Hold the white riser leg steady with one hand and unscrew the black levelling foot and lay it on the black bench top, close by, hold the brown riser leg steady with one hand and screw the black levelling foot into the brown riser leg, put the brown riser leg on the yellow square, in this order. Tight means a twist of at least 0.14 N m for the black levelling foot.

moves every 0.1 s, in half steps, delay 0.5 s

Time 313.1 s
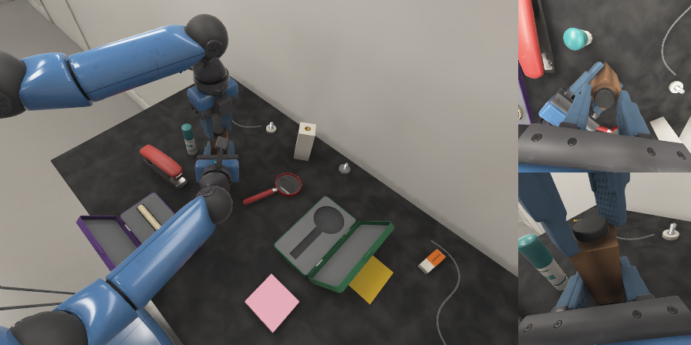C555 R476645374497534594600500503044e433605256 L476628370500600500572500570038e404567336

L500498500500390500500
L498500500500390500500
L498500500500388500500
L500500500500388500500
L500500500500390500500
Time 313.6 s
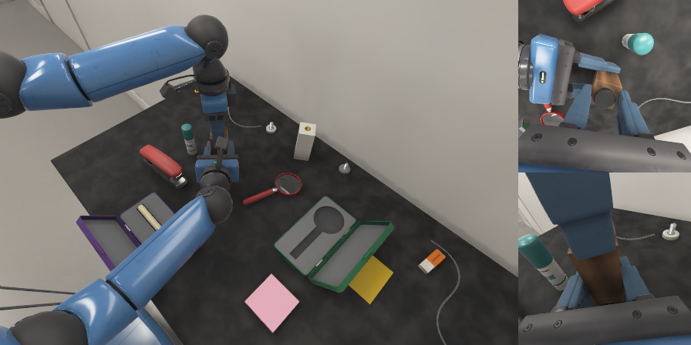C555 R476645374497534594600500503044e433605256 L476628370500600500474500596038e404567336

L500498500500390500500
L500498500500388500500
L500498500500388500500
L500500498500388500500
L500500498500388500500
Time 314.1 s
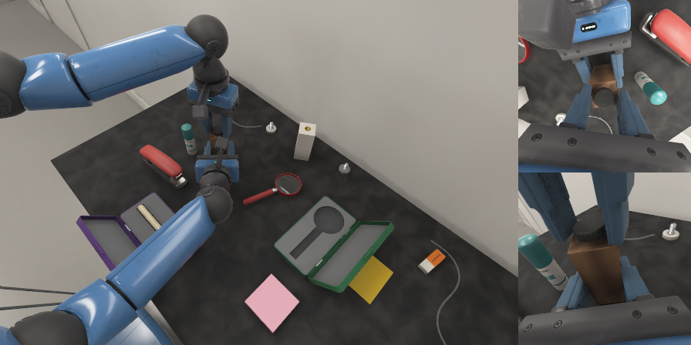C555 R476645374497534594600500503044e433605256 L476628370500600500403500524038e404567336

L500500500500390500500
L500500500502390500500
L500500500502390500500
L500500500500414500462
L500498500500458500500
